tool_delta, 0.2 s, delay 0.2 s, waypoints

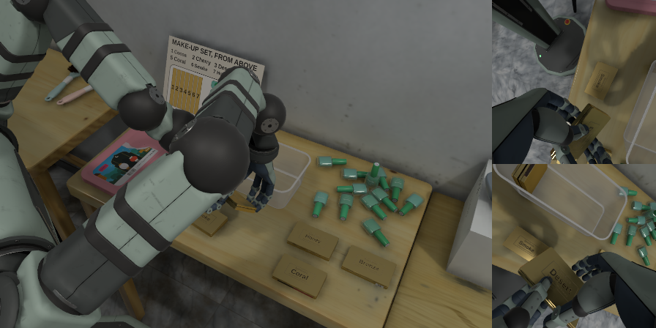R -20 653 550, -55 72 -43, 57 70 44, 75, tips 12 -7 104, 17 81 105, 3 81 105, -10 81 102. L -60 639 561, 61 67 43, 52 -74 42, 7, tips 13 -30 105, 17 -50 106, 3 -49 105, -11 -48 102. Base. Camera 795, -1 71 70, 100 1 0

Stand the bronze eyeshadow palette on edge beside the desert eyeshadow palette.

R477501482500500500498t500504500i500500500m500500500r500501500 L500500500500500500493t502483494i500511496m500504498r500501500 B500500500
